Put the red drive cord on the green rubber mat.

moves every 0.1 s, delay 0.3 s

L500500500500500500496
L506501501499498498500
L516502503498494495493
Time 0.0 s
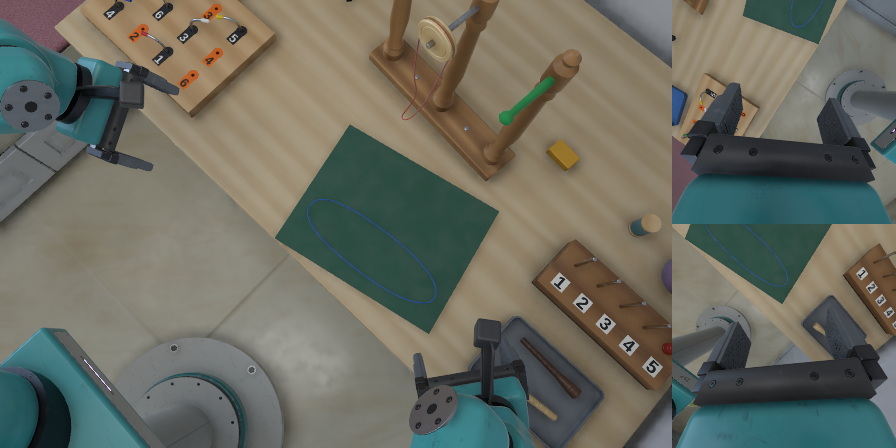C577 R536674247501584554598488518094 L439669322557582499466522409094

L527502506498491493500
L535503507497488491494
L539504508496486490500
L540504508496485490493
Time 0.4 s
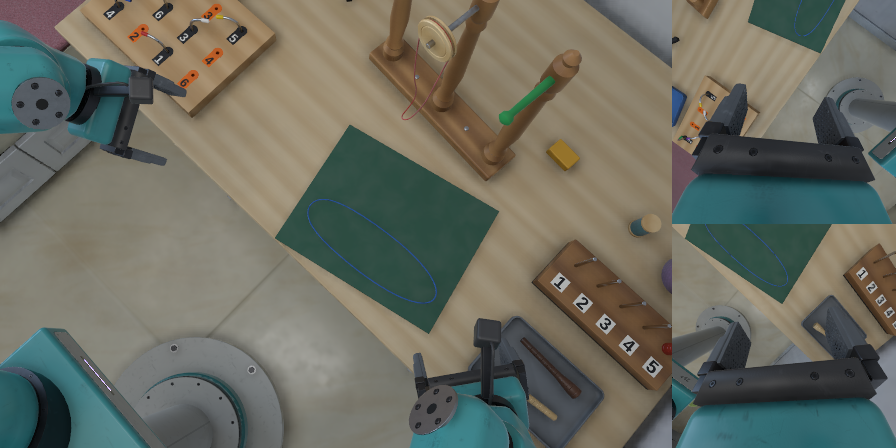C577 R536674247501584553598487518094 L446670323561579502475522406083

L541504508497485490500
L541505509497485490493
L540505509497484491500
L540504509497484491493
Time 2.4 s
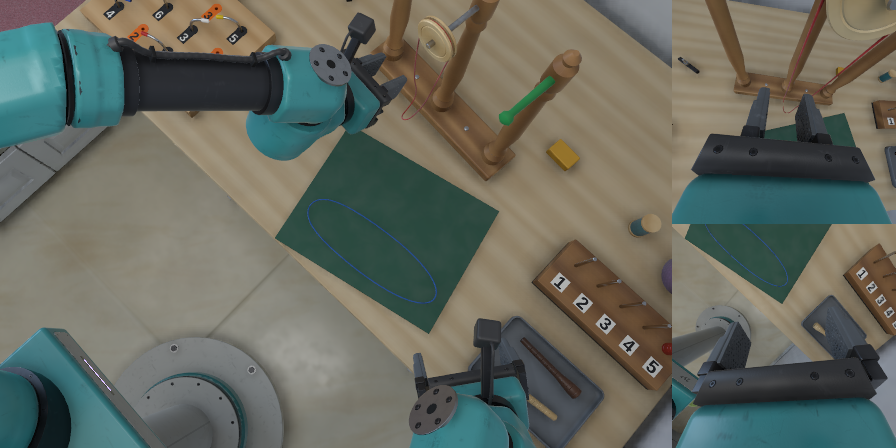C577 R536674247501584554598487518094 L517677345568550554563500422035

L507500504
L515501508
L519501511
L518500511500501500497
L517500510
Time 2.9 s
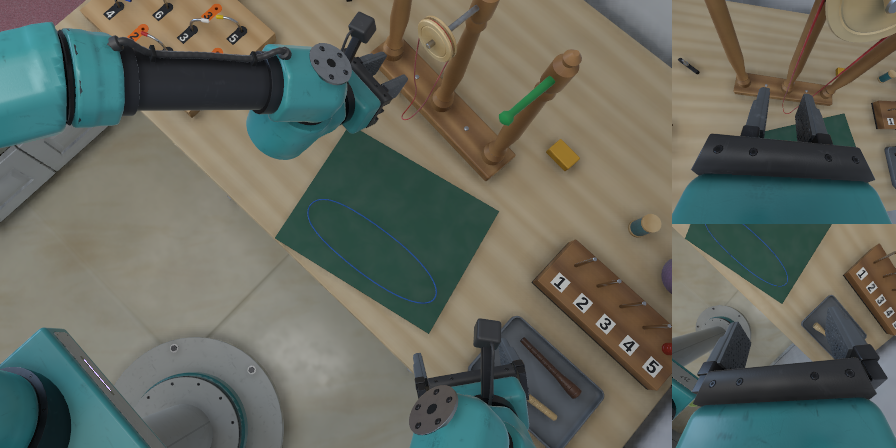C577 R537674247501584554598487518094 L520677346568550554563500422035

L514500507
L508500505
L502500502
hold
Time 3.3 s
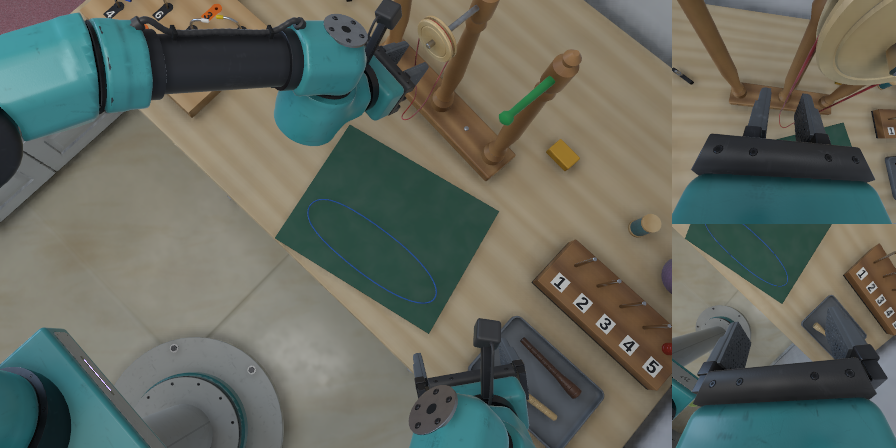C577 R536674247501584553598487518094 L527677350568550554562500422032

L500500500500500500468
hold
L500500500
hold
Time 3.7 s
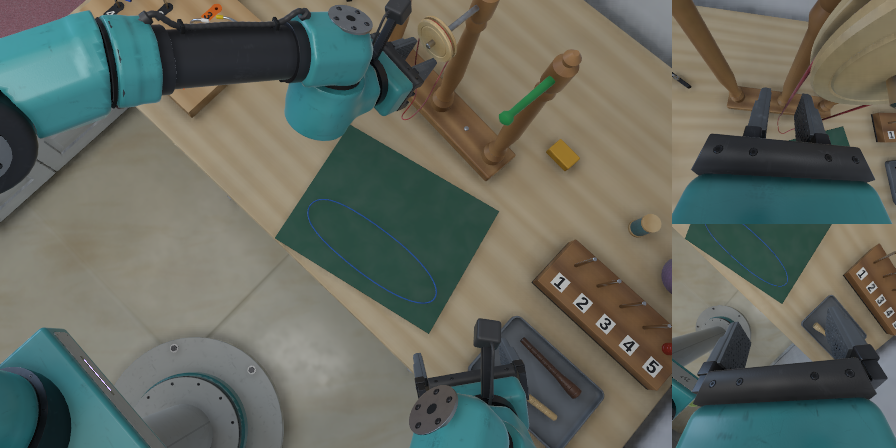C577 R536674247501584554598487518094 L528677351568550554562500422032

hold
hold
hold
hold
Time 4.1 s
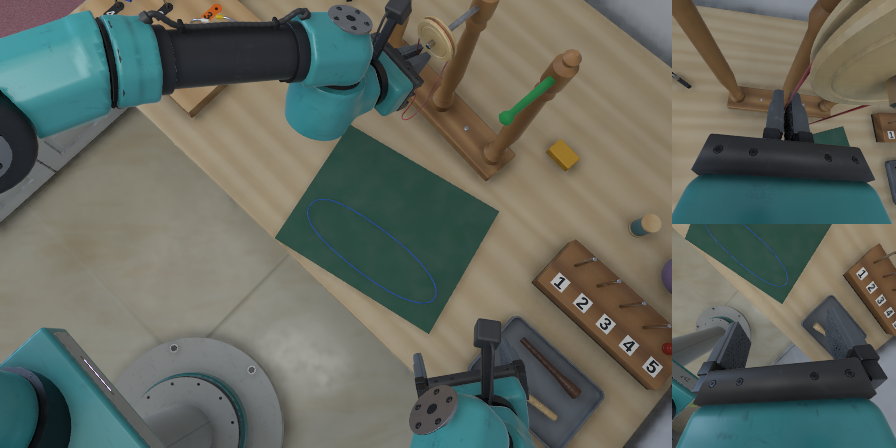C577 R536674247501584554598487518094 L528677351568550554562500422001

L492493493
L484487486500500501500
L480482483
L480480484499500501500
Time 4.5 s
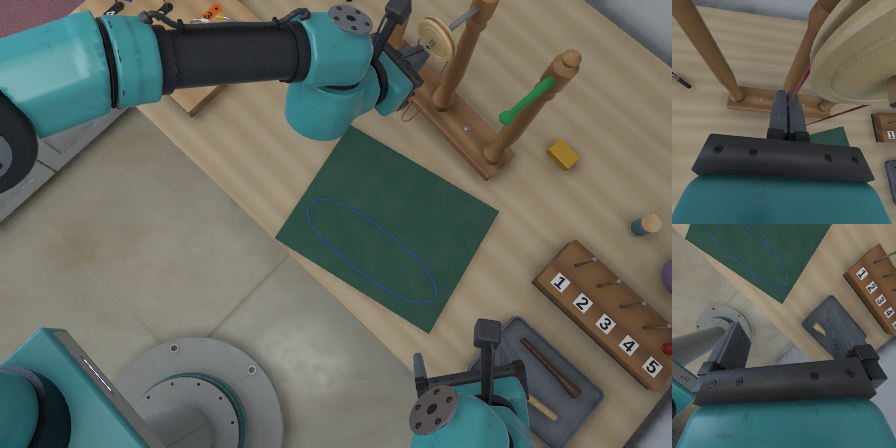C577 R537674247501584554598487518094 L528677351568550554562500422001

L484473485498500501500
L489468488498500502500
L495463491
L500461494499500502500
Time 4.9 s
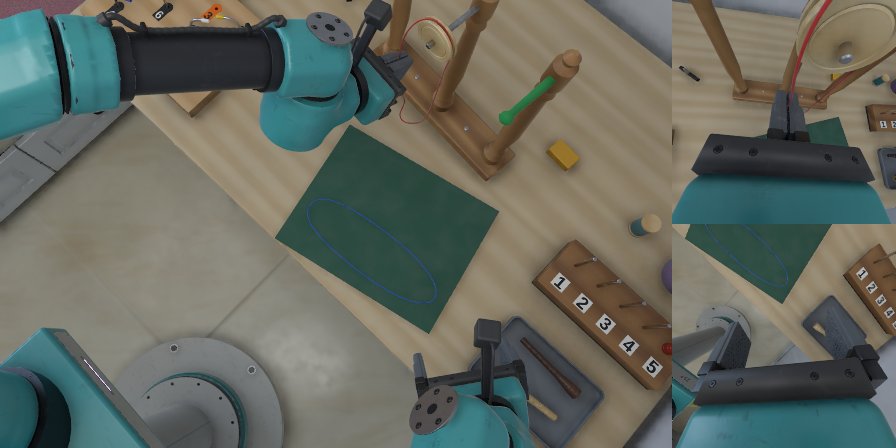C577 R537674247501584554598487518094 L520669344567551553562500422001

L503459494498500502500
L505459492498501501500
L509466486499501501500
L514476479499502501500
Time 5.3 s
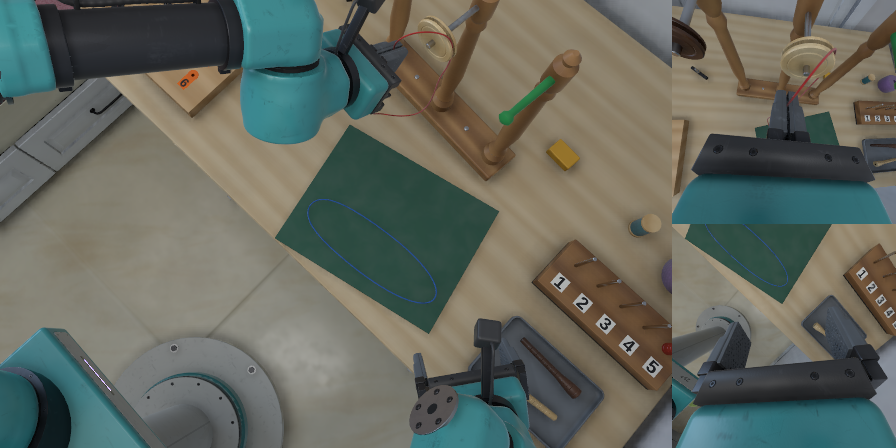C577 R536674247501584554598487518094 L518652340566554553563500422001

L519488473499502501500
L520499472499502501500
L521508472499502501500
L521512473499502501500
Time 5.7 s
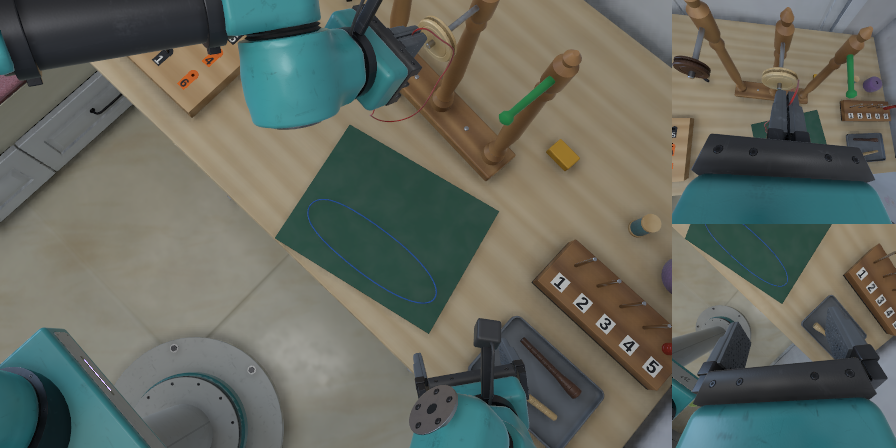C577 R536674247501584553598487518094 L523639333566556550561500421001

L521518475500502501500
L520522476500502500500
L520525477
L519525478499501501500
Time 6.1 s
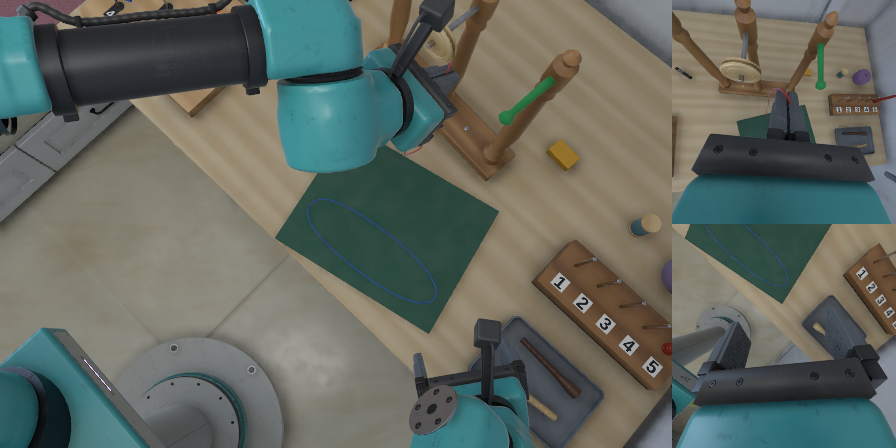C577 R536674247501584553598487518094 L532643321566558548559500419001

L519526478
L519525479500501501500
L520525478500502501500
L518523480
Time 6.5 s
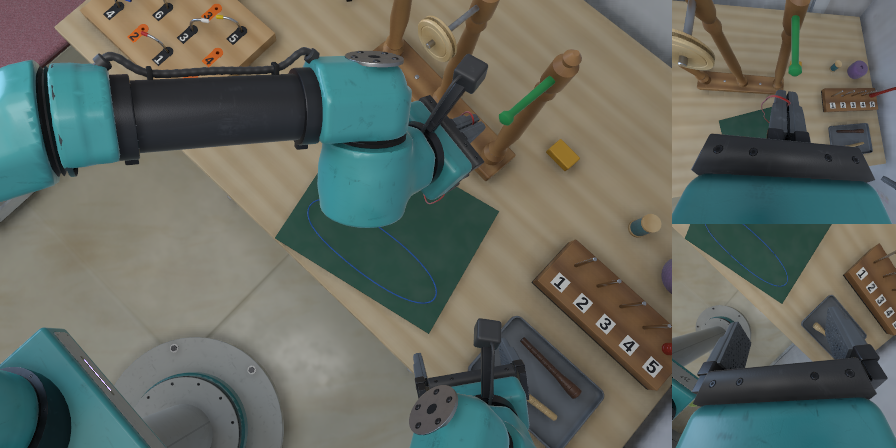C577 R536674247501584553598487518094 L540654311566559546557500418001

L514519483499501500500
L511515487
L506507493
L502503498
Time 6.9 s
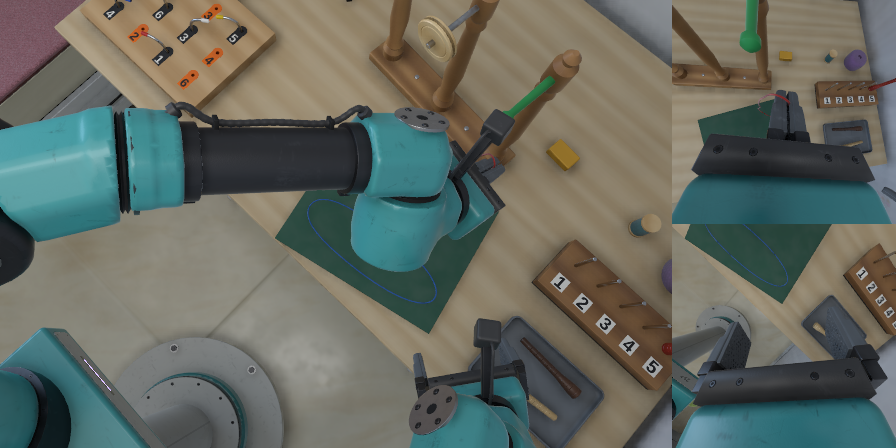C577 R536674247501584553598487518094 L548664302567560545556500417001

hold
hold
hold
hold
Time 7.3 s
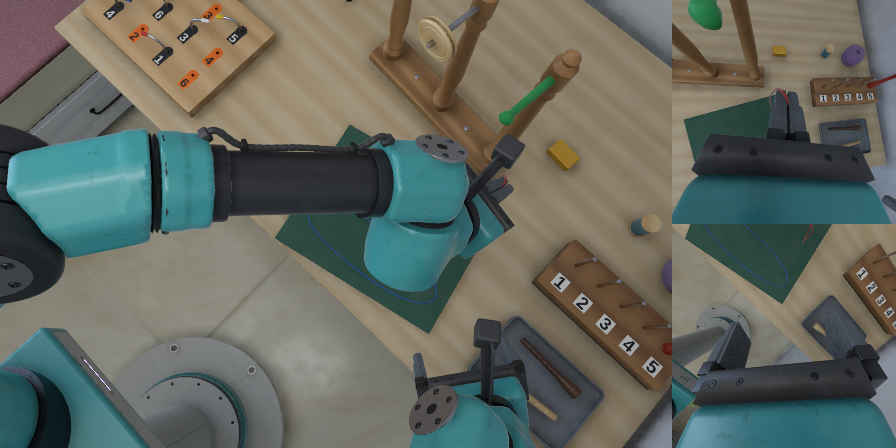C577 R537674247501584554598487518094 L551667299567560544555500417001

hold
hold
hold
hold
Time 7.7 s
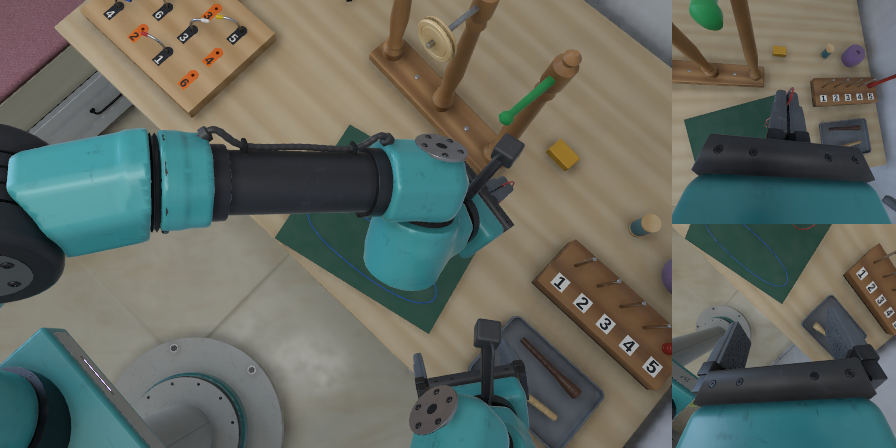C577 R537674247501584554598487518094 L550667299567560544555500417001

hold
hold
hold
hold
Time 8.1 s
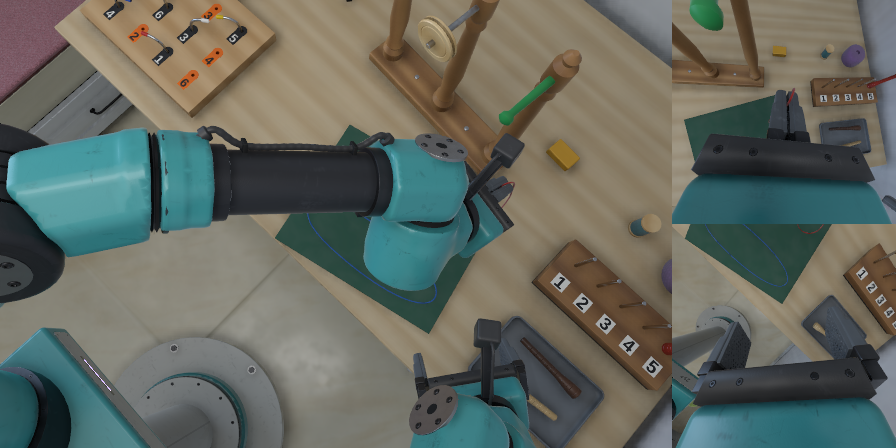C577 R537674247501584554598487518094 L550667299567560544555500417001

hold
hold
hold
hold
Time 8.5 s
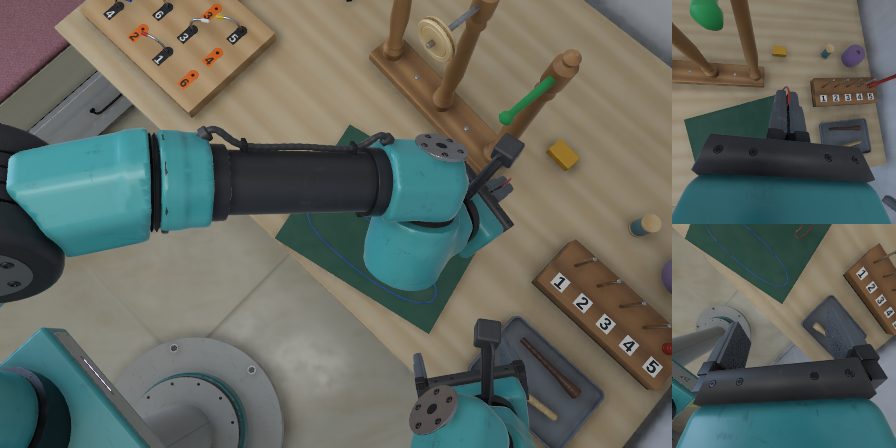C577 R537674247501584554598487518094 L550667299567560544555500417001

hold
hold
hold
hold
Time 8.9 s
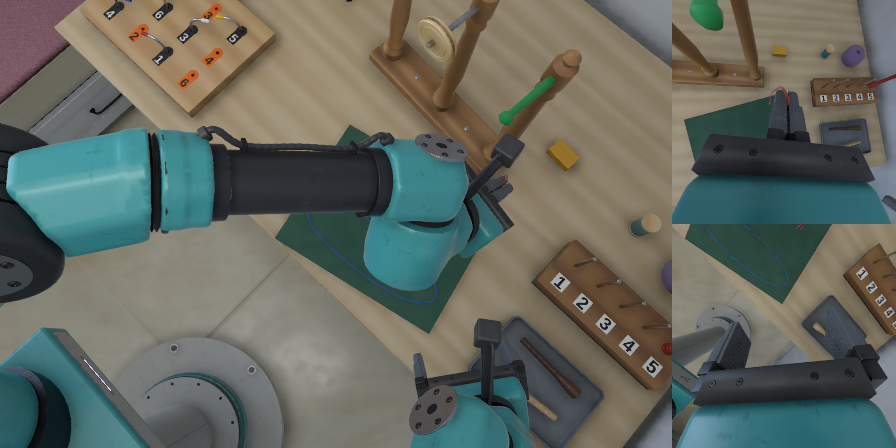C577 R537674247501584554598487518094 L550667299567560544555500417001

hold
hold
hold
hold
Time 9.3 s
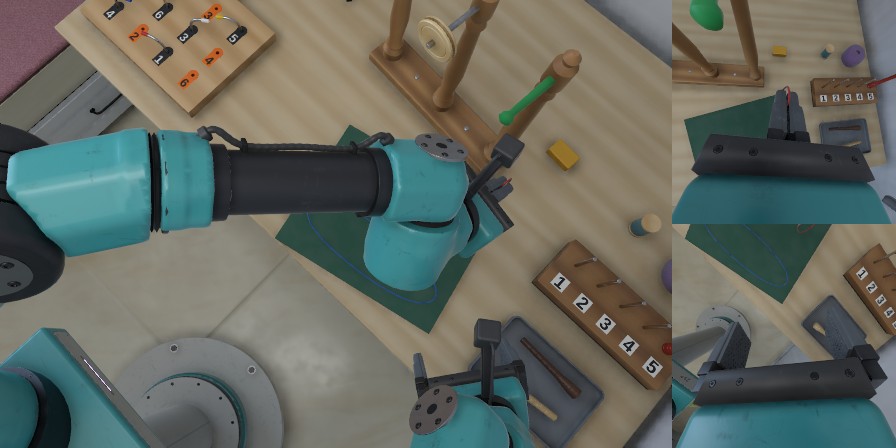C577 R537674247501584554598487518094 L550667299567560544555500417001

L493510505500499501500
L486521510499498502500
L481528513498496502500
L479530513498496502500
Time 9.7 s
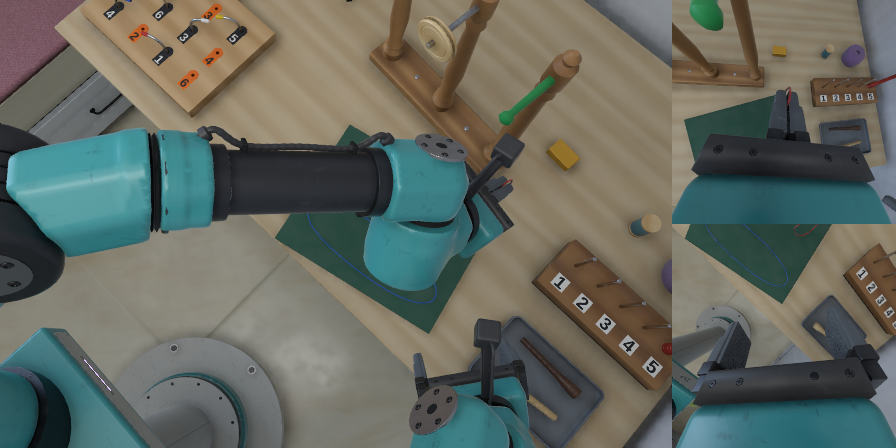C577 R537674247501584554598487518094 L550667299567560544555500417001

L478531515498496503500
L478531515498496503500
L478532514498496503500
L478532515498495502500
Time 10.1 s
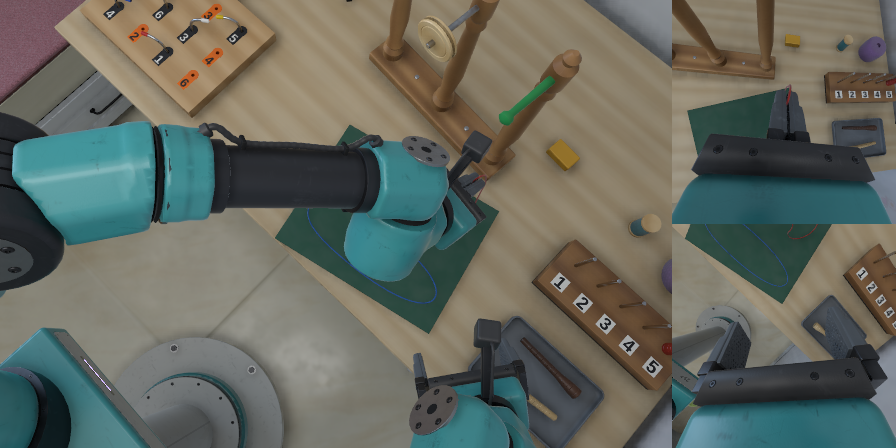C577 R536674247501584554598487518094 L542680305563563546559499420001

L478532515498495502500
L478531515498496503500
L478531515498496503500
L478531514498496503500
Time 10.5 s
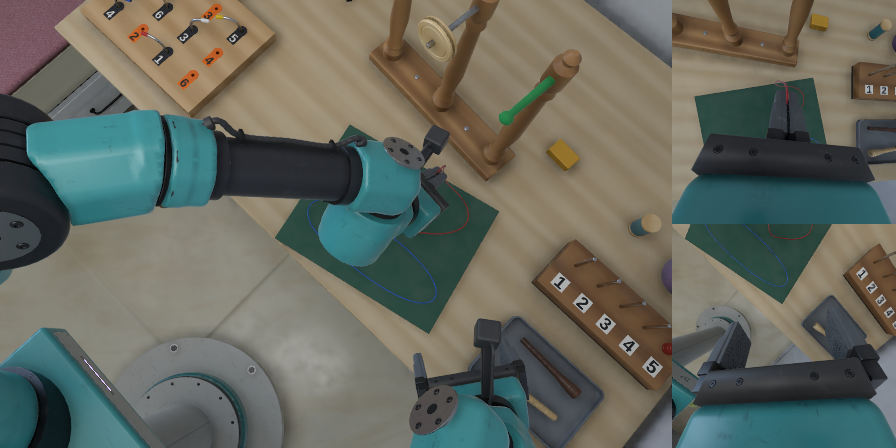C577 R536674247501584554598487518094 L532693312557567548565499424001

L478532514498496503500
L478531515498495502500
L478530515498495502500
L479529514498496503500
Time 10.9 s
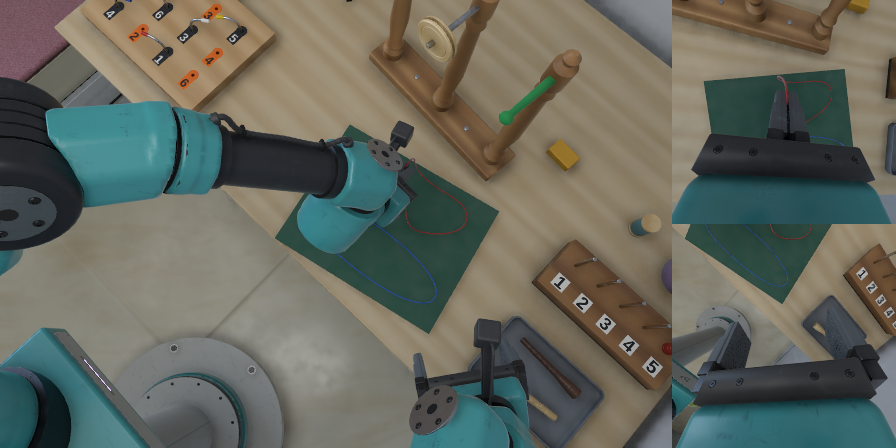C577 R536674247501584554598487518094 L523707318552571549569500428001

L480525513
L482518511499498501500
L484513510
L486510509
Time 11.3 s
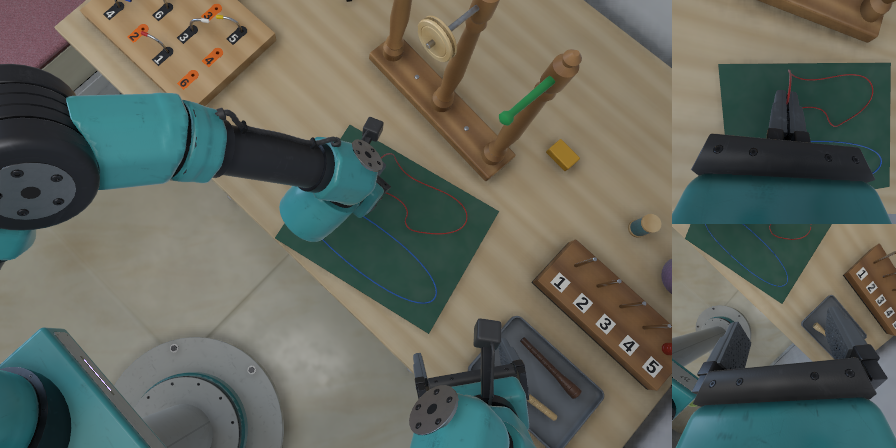C577 R537674247501584554598487518094 L513720325546574549573500432001

L491505506
hold
hold
L500500500
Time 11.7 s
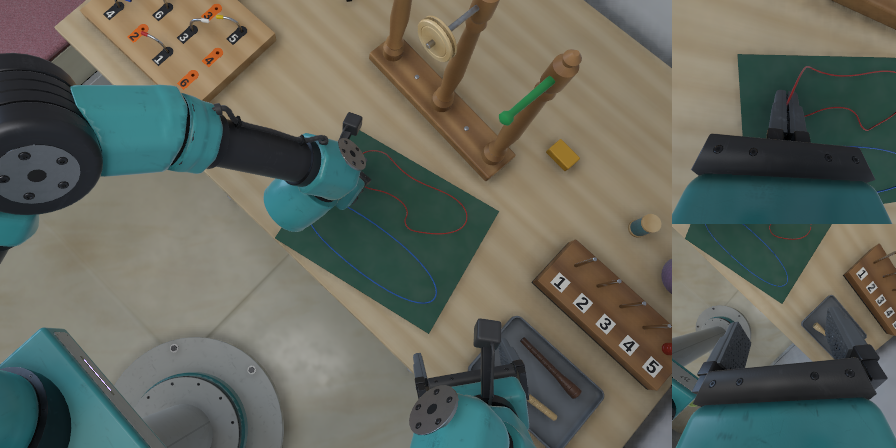C577 R536674247501584554598487518094 L506725329545574549574500433001

L500500500500500500539
hold
hold
hold
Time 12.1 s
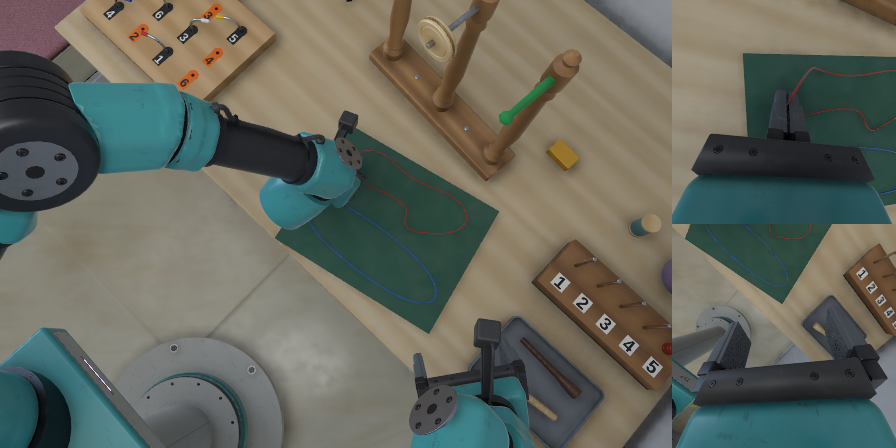C577 R536674247501584554598487518094 L506725329545574549574500433005

hold
hold
L499499499
L495493494
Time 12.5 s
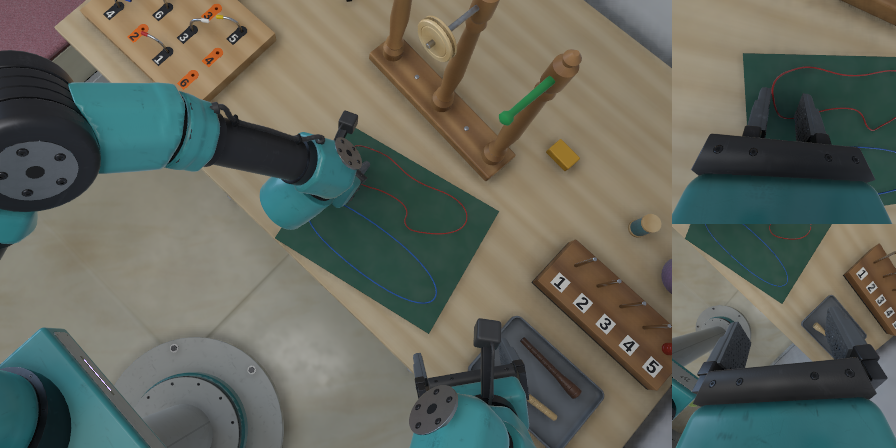C577 R536674247501584554598487518094 L506725329545574549574500433040

L490485489
L488480486
L487478486501500500515
L487473485503500498500
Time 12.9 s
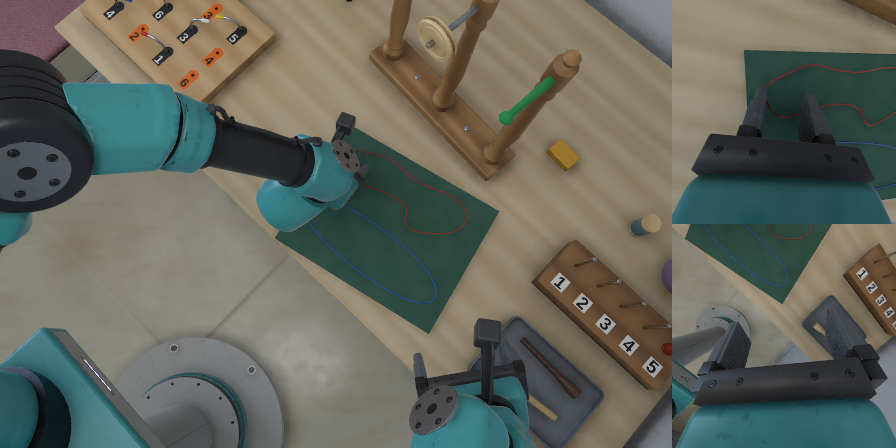C577 R537674247501584554598487518094 L504722326545574549574500433040

L487468485505500496523
L487464485506500494500
L487464487506500494513
L489470489506500495500
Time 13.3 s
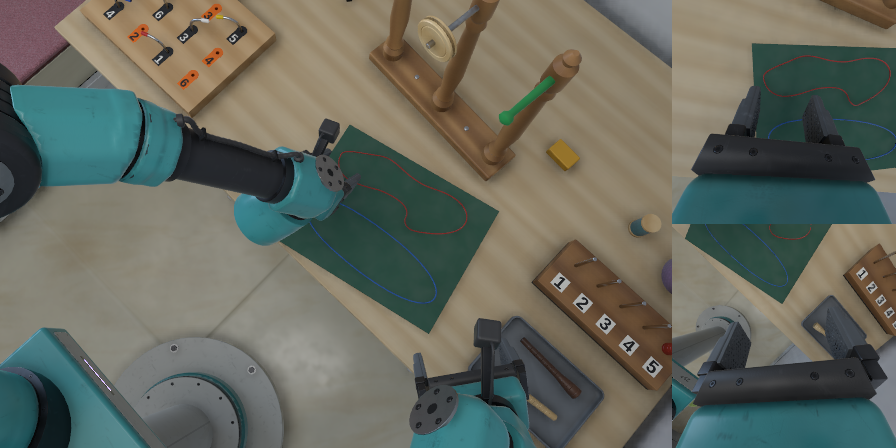C577 R536674247501584554598487518094 L498710320547571553574500433063

L492478491505500497500
L496487494502500498500
hold
hold
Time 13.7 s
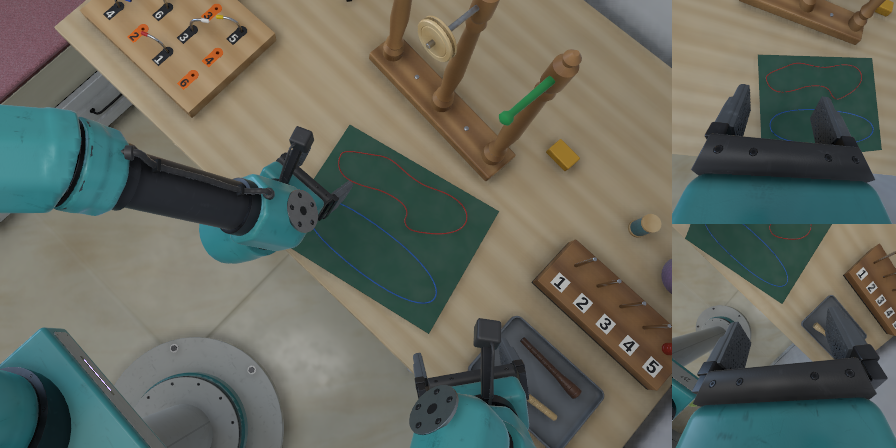C577 R537674247501584554598488518094 L493697315553562558574500433076

hold
hold
hold
hold
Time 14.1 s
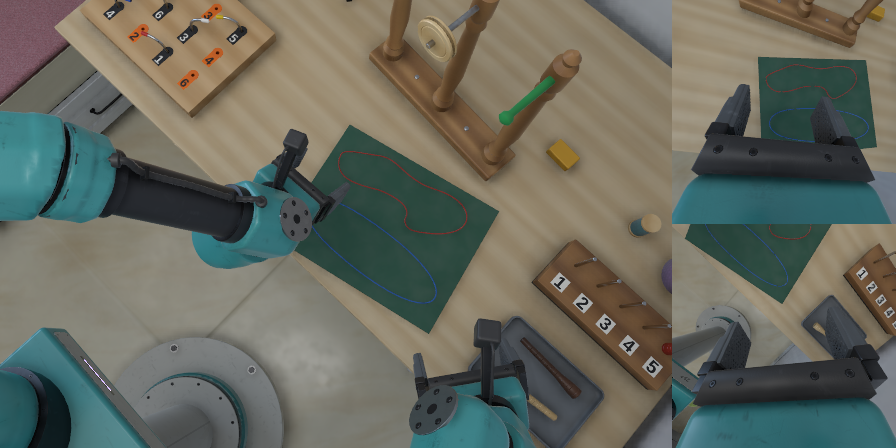C577 R536674247501584554598487518094 L493696314553562558574500433076

hold
hold
hold
hold
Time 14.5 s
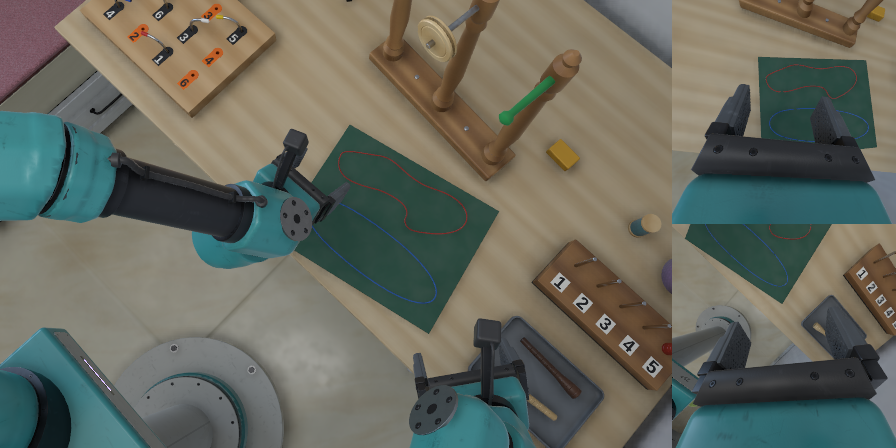C577 R536674247501584554598487518094 L493696314553562558574500433076

hold
hold
hold
hold
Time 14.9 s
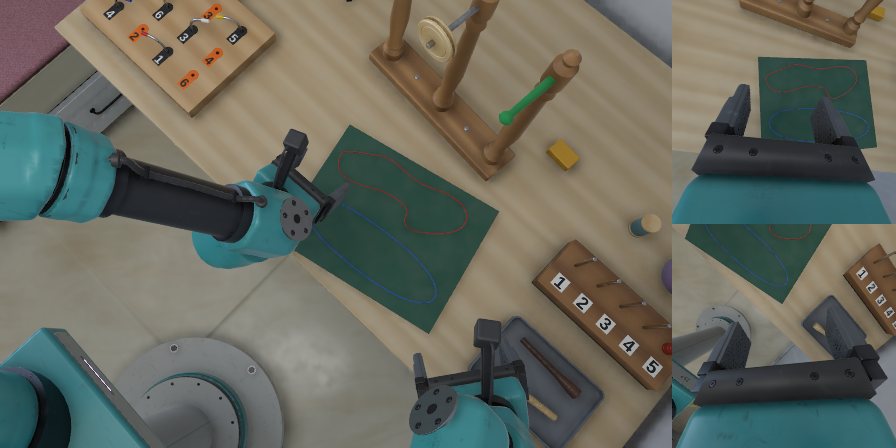C577 R536674247501584554598487518094 L493696314553562558574500433076

done
